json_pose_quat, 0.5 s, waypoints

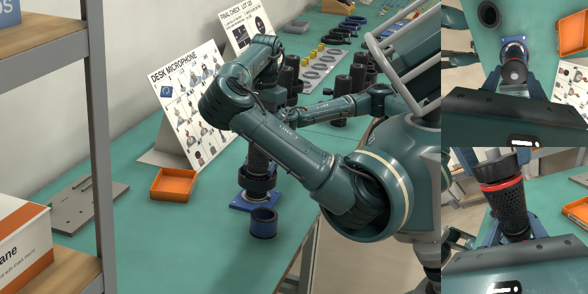R 405 75 97, -28 92 -26, 96 29 0, 53. L 405 77 197, 0 0 -100, 100 -2 0, 52. Base. Camera -403 1163 795, 59 -68 -43, -75 -66 3
{"right": {"position": [0.405, 0.075, 0.097], "rotation": [0.490, -0.471, -0.638, -0.363], "gripper": 0.053}, "left": {"position": [0.405, 0.077, 0.197], "rotation": [0.002, -0.713, -0.701, 0.001], "gripper": 0.052}, "base": [0.000, 0.000, 0.000]}

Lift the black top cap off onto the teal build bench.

{"right": {"position": [0.405, 0.074, 0.097], "rotation": [0.490, -0.471, -0.637, -0.363], "gripper": 0.044}, "left": {"position": [0.405, 0.080, 0.213], "rotation": [0.002, -0.715, -0.699, 0.000], "gripper": 0.043}}
